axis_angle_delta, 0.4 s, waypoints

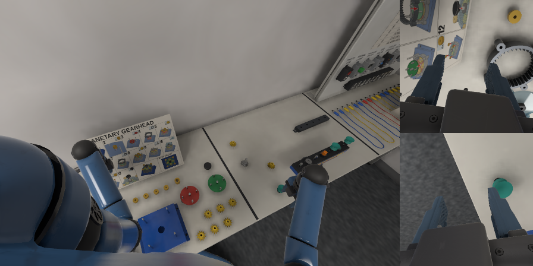R 479 -259 116, 0 0 -100, 84 54 0, 58. L 299 519 150, 0 1 -100, -74 -67 -1, 58. Base. Camera 100 25 908, 59 20 -78, 32 -95 0

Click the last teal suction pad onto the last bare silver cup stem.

right position: 6.7 0.8 -2.4; rotation: 0.00 0.04 -1.00 4.2
left position: -1.4 5.9 4.1; rotation: 0.83 -0.56 0.01 4.9
base: 0.0 0.0 0.0
